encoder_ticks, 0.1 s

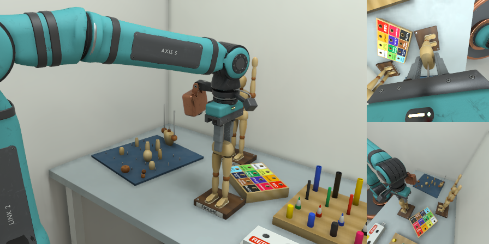R joints 14 -9 111 0 78 -106, 546 -123 187, 0 0 -100, -100 -3 0, 33. Camera -200 -627 577, 71 61 -34, 66 -75 2
2210,1947,3313,2050,2930,840,33

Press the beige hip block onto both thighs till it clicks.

2210,1948,3317,2050,2926,840,23
